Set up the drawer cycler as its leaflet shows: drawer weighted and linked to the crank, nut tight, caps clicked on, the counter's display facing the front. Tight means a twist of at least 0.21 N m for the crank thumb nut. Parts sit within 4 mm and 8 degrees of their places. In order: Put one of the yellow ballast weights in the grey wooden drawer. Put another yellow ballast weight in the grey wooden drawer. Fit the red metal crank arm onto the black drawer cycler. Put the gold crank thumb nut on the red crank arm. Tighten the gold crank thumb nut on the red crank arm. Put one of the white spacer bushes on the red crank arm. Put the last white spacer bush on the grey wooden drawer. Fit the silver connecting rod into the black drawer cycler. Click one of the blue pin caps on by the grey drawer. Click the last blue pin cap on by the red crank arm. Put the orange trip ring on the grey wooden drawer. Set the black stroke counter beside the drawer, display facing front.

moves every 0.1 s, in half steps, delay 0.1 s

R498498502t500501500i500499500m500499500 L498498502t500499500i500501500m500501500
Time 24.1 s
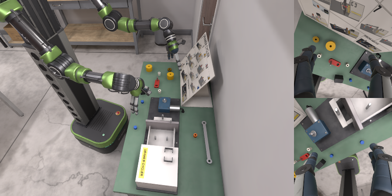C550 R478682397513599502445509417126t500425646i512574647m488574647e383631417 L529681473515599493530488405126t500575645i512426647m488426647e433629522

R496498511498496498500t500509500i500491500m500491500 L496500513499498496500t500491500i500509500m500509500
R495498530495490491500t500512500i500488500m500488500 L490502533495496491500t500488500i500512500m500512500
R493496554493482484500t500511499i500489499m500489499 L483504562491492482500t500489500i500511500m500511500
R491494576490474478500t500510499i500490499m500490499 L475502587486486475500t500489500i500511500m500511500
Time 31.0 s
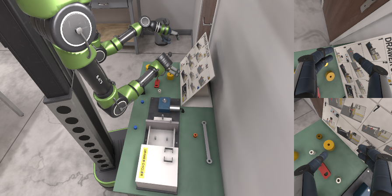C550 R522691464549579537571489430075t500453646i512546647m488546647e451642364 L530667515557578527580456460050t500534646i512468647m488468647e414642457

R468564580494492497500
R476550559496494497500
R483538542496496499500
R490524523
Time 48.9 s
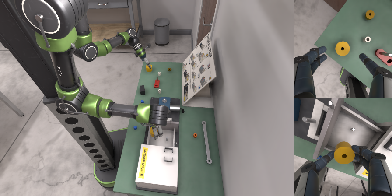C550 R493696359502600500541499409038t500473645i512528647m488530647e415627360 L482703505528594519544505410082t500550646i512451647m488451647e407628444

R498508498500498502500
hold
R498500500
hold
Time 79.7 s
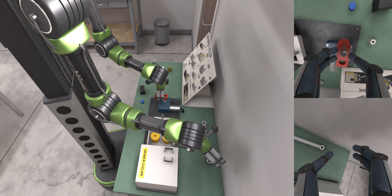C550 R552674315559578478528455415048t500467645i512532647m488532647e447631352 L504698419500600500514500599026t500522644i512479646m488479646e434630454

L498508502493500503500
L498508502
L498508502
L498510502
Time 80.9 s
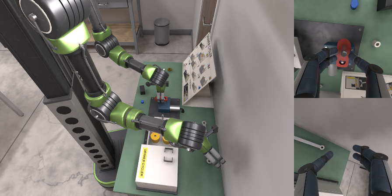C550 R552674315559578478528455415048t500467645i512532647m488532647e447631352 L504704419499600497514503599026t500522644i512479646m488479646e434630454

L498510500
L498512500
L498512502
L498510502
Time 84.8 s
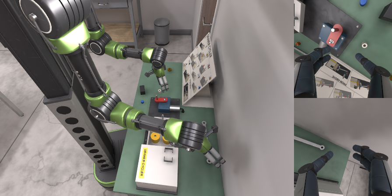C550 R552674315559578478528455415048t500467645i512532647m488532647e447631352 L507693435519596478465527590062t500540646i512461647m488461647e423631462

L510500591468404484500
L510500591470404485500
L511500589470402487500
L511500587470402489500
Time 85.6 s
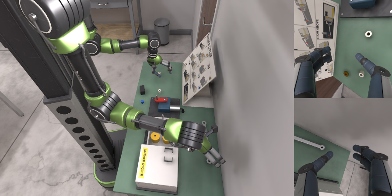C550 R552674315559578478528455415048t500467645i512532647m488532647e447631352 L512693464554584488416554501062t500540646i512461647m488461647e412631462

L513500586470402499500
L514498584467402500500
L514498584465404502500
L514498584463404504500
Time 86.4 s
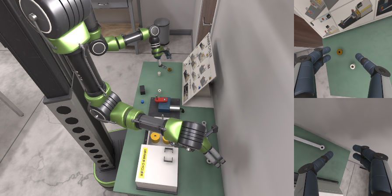C550 R552674315559578478528455415048t500467645i512532647m488532647e447631352 L518693491549586514467533411062t500540646i512461647m488461647e418631461

L508562550477446504500
L503570529487468502500
L500564514494484501500
L497546504
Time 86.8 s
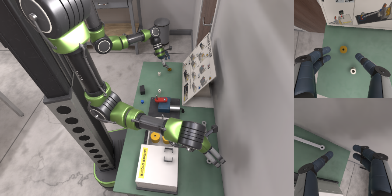C550 R552674315559578478528455415048t500467645i512532647m488532647e447631352 L519703499542589516495520402062t500540646i512461647m488461647e424631464

L498528500
L498514500
L498506500
L498504500
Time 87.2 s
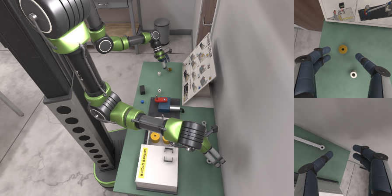C550 R552674315559578478528455415048t500467645i512532647m488532647e447631352 L519708500542589516496519402062t500540646i512461647m488461647e425631465

hold
hold
hold
L504506503496500511500t500495500i500505500m500505500
L510514504492500523500
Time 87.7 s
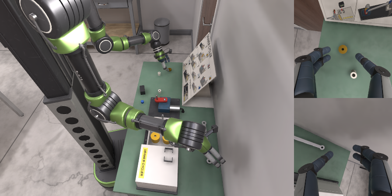C550 R552674315559578478528455415048t500467645i512532647m488532647e447631352 L519708500542589516496519402062t500540646i512461647m488461647e425631465

L517522507485500538500t500495500i500505500m500505500
L519528507482500546500t500495500i500505500m500505500
L521528508481500550500t500495500i500505500m500505500
L519526507482500546500t500495500i500505500m500505500
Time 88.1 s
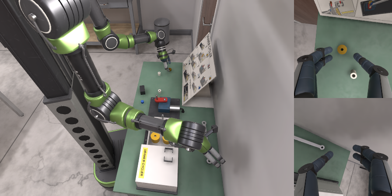C550 R552674315559578478528455415048t500467645i512532647m488532647e447631352 L521712500527596510494512401051t500535646i512467647m488467647e436630471

L513526504485500538500t500495500i500505500m500505500
L510528504489500529500t500495500i500505500m500505500
L504524501t500495500i500505500m500505500
L502518500496500510500t500495500i500505500m500505500
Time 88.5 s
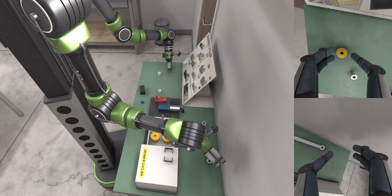C550 R552674316559578478528455415048t500467645i512532647m488532647e447631352 L523717501504600501492502400039t500528646i512473647m488473647e453624480

L498510500499500504500t500495500i500505500m500505500
Lt500495500i500505500m500505500
Lt500495500i500505500m500505500
Lt500495500i500506500m500505500
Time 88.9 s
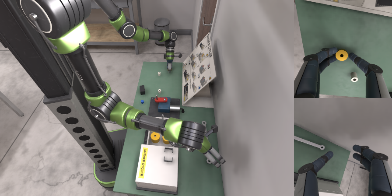C550 R552674315559578478528455415048t500467645i512532647m488532647e447631352 L524719501500600500492500400027t500522646i512478647m488478647e458622483

Lt500499500i500501500m500501500
Lt500491496i500507497m500507497
Lt500482492i500514495m500514495
Lt500476488i500519492m500519492
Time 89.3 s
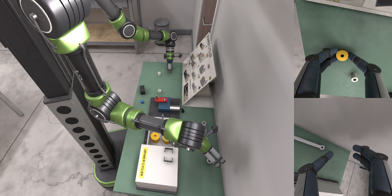C550 R552674315559578478528455415048t500467645i512532647m488532647e447631352 L524719501500600500492500400023t500520646i512480647m488481647e458622483

Lt500478490
Li500520492
hold
L498496500
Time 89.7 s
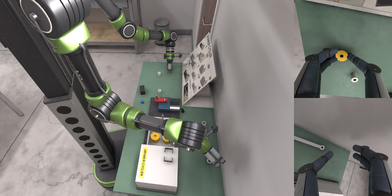C550 R552674315559578478528455415048t500467645i512532647m488532647e447631352 L524719501500600500492500400020t500517644i512481647m488481646e458622483

L497484493500498500500
L495470483500496500500
L491460460500488500500
L485454432500482500500
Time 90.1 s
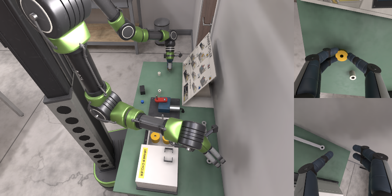C550 R552674315559578478528455415048t500467645i512532647m488532647e447631352 L523717500500600500494500400020t500517644i512481647m488481646e456623481

L479458397500472500500
L474460370500464500500
L471462351500458500500
L470462345498454500500
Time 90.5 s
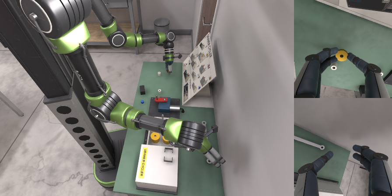C550 R552674315559578478528455415048t500467645i512532647m488532647e447631352 L521710484500600501509501400020t500517644i512481647m488481646e444628472

L469464340498454498500
L469464340498454498500
L469464340498454498500
L469464340498452500500
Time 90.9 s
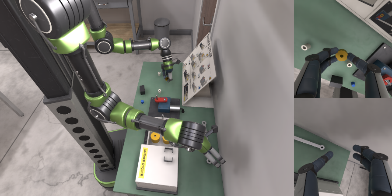C550 R552674315559578478528455415048t500467645i512532647m488532647e447631352 L516705458500600501534501406020t500517644i512481647m488481646e428631464

L470466345496454499500
L471468351496456497500
L474472368496462497500
L479476387498468498500
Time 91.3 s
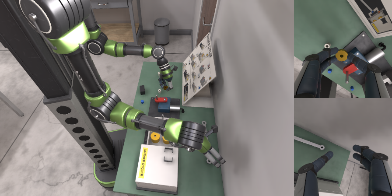C550 R552674315559578478528455415048t500467645i512532647m488532647e447631352 L512699434500600501557501418020t500517644i512481647m488481646e419631463

L485484414498476500500
L489492437498482500500
L492498464
L495502483
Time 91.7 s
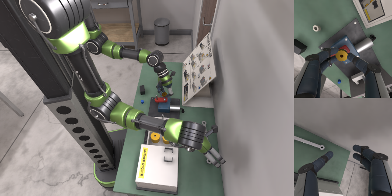C550 R552674315559578478528455415048t500467645i512532647m488532647e447631352 L510697420500600500567501426020t500517644i512481647m488481646e418631464

hold
L498504500t500480492m500520492
L498502500
hold
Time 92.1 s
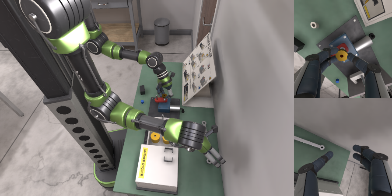C550 R552674315559578478528455415048t500467645i512532647m488532647e447631352 L509698418500600500568500427020t500518644i512481646m488481646e418631464

hold
hold
L498502502502500500500
L500504502504500501500
L500508500506500501500
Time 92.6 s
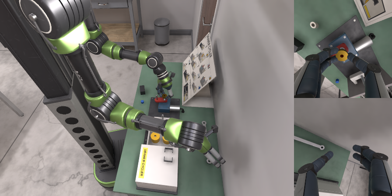C550 R552674315559578478528455415048t500467645i512532647m488532647e447631352 L510698418500600500568500427020t500518644i512481646m488482646e419631464

L500508500506500503500
L500510500
L498510502
L498510502
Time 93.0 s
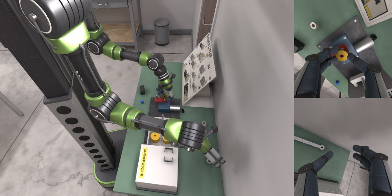C550 R552674315559578478528455415048t500467645i512532647m488532647e447631352 L510700418498600503568503427020t500518644i512481646m488482646e420631464

L498510502
L498510502
L498512500
L498512500
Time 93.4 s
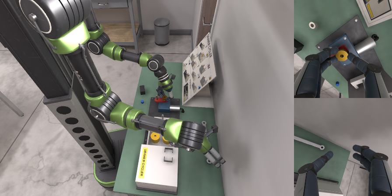C550 R552674315559578478528455415048t500467645i512532647m488532647e447631352 L510702418498600503568504427020t500518644i512481646m488482646e421631463

L498510500
L500506500
hold
hold
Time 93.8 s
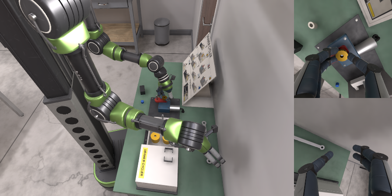C550 R552674315559578478528455415048t500467645i512532647m488532647e447631352 L510703418498600503568504427019t500518644i512481646m488482646e421631463

hold
L498502502496522497500t500482493i500518493m500517493
L498500502492550497500t500484494i500517493m500516494
L496500501492586497500t500485495i500516494m500515495
